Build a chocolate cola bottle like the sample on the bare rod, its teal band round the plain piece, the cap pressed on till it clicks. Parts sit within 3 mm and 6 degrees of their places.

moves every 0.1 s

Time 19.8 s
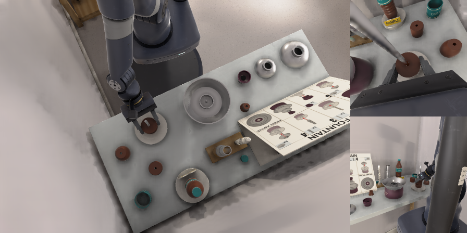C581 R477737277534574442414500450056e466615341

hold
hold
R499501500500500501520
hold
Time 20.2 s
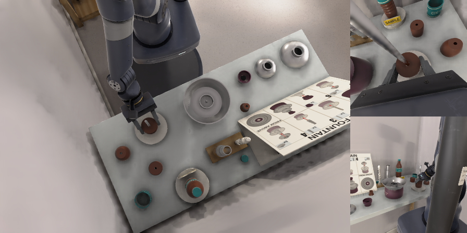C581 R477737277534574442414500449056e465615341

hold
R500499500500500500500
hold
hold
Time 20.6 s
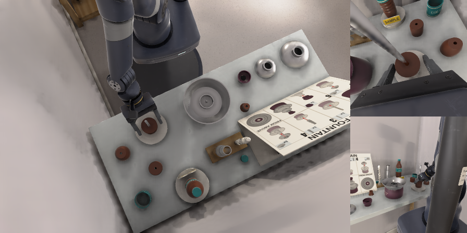C581 R477738277533575442414499449076e465616340

hold
hold
R501488501
R501475500
R502465499
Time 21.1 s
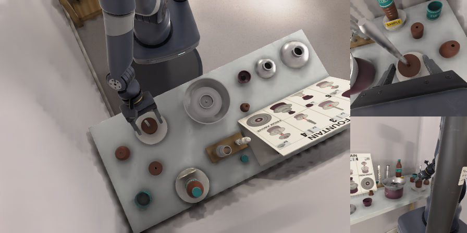C581 R477732277533574442414499449076e467613346

R502459497500499499500
R503455493499499499500
R504453487499499499500
R505458477500498499500
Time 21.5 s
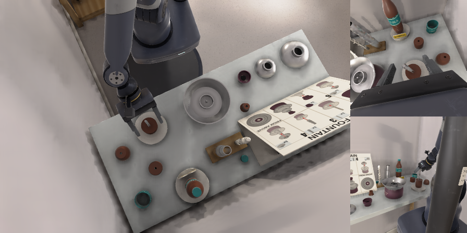C581 R479713274535574442414500448076e472609364

R504466468500498499500
R503479459
R502492454499499499500
R499511456499498499500
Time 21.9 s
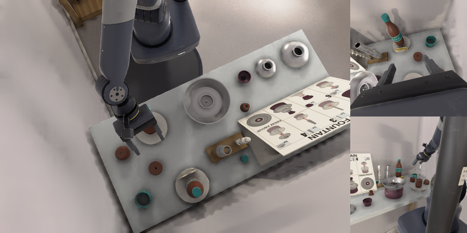C581 R480703260536574443415500447076e472610356

R498526462
R498538472498499500500
R498545483498499500500
R498548492
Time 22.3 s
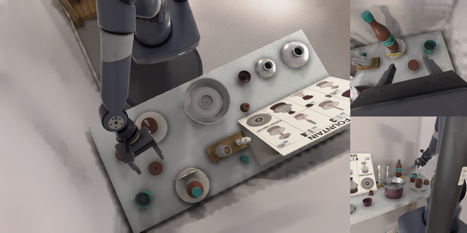C581 R480719244539572443417500444076e468617336

R498546498
R498536502
R499526503
R500512502
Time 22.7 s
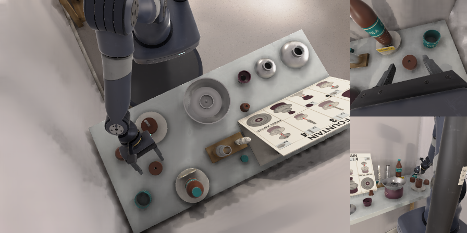C581 R479735243539572442417500444076e466624325

hold
R499499501
hold
hold
hold
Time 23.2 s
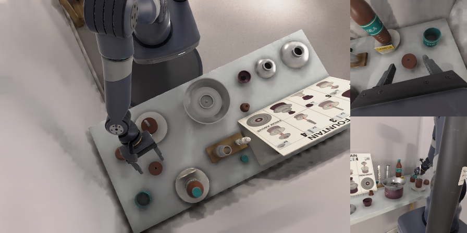C581 R479736244539572442417500444076e465624325

R505508496500499500494
R509517492500498500500
R508522491
R506522492
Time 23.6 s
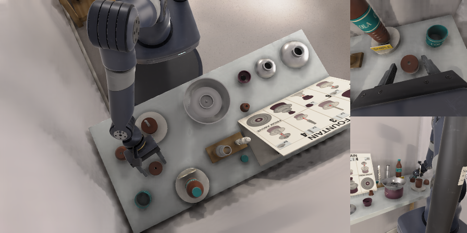C581 R482743240539572443418500443070e466629319

R504518495
R503513498
R501506499
hold
